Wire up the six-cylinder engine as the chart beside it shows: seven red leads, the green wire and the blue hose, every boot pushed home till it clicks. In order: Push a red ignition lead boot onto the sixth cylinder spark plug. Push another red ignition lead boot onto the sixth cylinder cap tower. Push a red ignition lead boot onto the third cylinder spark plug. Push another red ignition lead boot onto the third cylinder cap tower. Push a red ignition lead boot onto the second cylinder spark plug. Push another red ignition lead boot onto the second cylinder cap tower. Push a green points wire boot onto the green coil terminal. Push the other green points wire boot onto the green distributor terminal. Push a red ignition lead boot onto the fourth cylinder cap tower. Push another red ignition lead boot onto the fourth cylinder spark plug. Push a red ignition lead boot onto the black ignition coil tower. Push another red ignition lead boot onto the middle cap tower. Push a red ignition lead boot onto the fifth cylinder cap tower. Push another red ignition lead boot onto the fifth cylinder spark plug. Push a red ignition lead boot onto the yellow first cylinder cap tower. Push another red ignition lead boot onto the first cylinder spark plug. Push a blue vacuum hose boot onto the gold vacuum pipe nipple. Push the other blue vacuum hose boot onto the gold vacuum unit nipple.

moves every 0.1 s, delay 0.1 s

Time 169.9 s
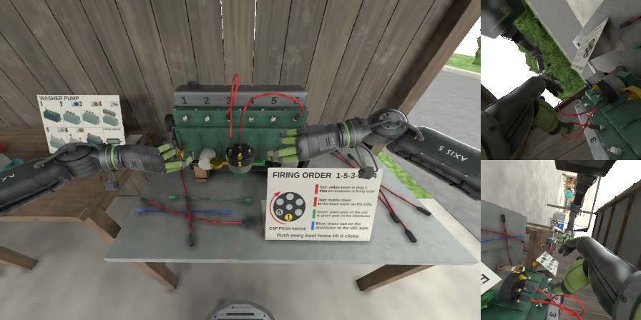C541 R530567336439549563424489435069t515505624i524589625m507588625r490540566l478539559e624557271 L455571343559514580421490560069t515495624i524412626m506411625r490460566l479461560e369558258 E500541

R535480468503497497500 L494470462483505508500
R531481471503499496500 L497473462484504507500
R526484475503501495500 L499477465485503507500
R518489483503501496500 L500484474487501506500
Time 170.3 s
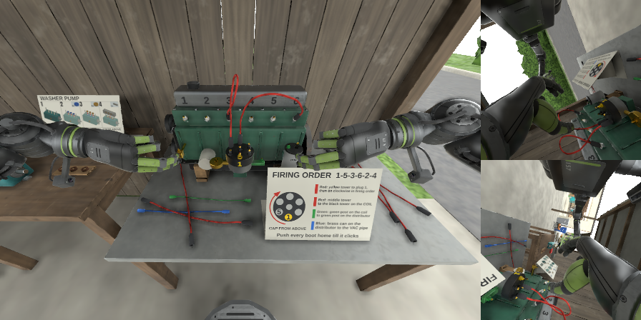C541 R544559323441549564425496433069t515505624i524589625m507588625r490540566l478539559e630554255 L452560327561539570426496567069t515495624i524412626m506411625r490460566l479461560e367552251 E500541

R509493491 L500491486491500504500
R503497497 L500496495495500502500
hold
hold
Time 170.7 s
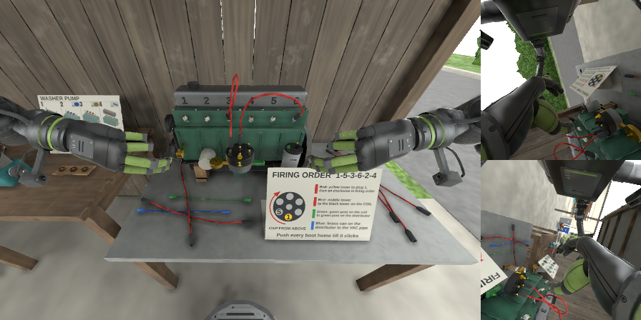C541 R548557319442549565425499434069t515505624i524589625m507588625r490540566l478539559e632553248 L452557321558550564426500567069t515495624i524412626m506411625r490460566l479461560e366551250 E500541

hold
hold
B501497499
B502491497
B503484494
